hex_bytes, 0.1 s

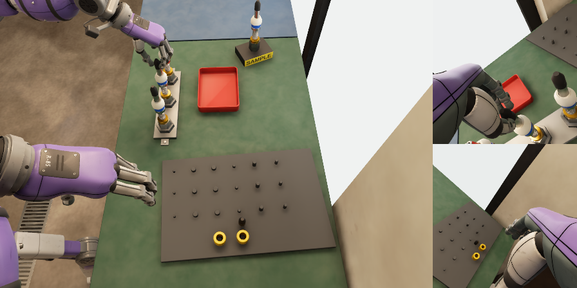R -175 424 175, 0 100 0, 98 0 18, 96, tips 15 -12 123, 21 106 124, 4 106 125, -13 107 122. L -189 618 632, 1 100 0, -100 1 3, 14, tips 15 -33 124, 24 -61 126, 6 -62 125, -10 -40 66. Base. Camera 806, -3 86 51, 100 4 0

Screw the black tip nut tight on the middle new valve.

8008008008008008000008008008008008008008008008008008008008087FA801800800800FFF80181280180181B801800800800800800800800800800
